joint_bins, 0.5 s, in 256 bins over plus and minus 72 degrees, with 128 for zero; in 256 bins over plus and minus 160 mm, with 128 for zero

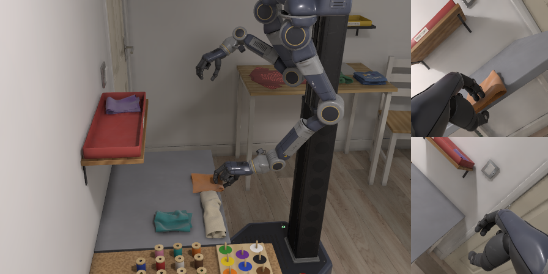R joints 27 -24 8 138 41 -76 -45, 334 -231 324, 25 6 -97, 93 25 26, 40, tips 15 19 124, 24 74 125, 6 74 125, -10 41 66, -21 39 60. L joints -18 -25 -5 58 28 41 -18, 312 155 7, 56 -3 -83, -83 5 -56, 26, tips 15 -27 124, 23 -68 125, 6 -68 125, -10 -40 66, -21 -39 59. Torso joints 760. Base. Camera 515 1616 942, -8 -89 -44, -100 9 0

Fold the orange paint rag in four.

128 128 128 128 128 128 128 105 128 128 128 128 128 128 128 128 128 128 128 128 128 128 128 128 128 128 128 128 128 128 57 128 128 128 128 129 128 128 129 128 128 128 128 128 128 128 128 128 128 128
